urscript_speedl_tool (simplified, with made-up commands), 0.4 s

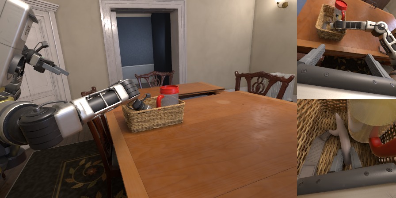R 7 391 978, 58 72 37, 64 -13 -76, 20. L -422 60 811, 83 56 6, 16 -15 -98, 110. Camera 506, -2 26 97, 100 7 0

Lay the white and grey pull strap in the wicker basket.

right: speedl(in_tool([-0.002, 0.001, -0.001, 0.00, 0.00, 0.00]), a=5)
right: rq_move(152)
left: speedl(in_tool([0.000, 0.000, 0.000, 0.00, 0.00, 0.00]), a=5)
left: rq_move(0)
